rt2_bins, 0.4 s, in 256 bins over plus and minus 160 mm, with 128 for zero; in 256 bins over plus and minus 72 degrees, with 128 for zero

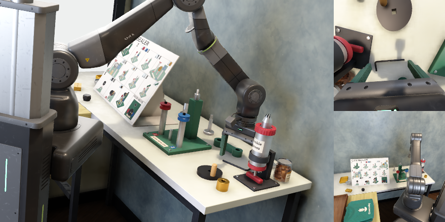R 245 -567 30, -1 0 -100, 43 90 0, 102. Base. Camera -1194 -546 642, 93 15 -33, 21 -97 14

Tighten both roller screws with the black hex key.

0 128 128 115 128 128 128 18 128 128 128
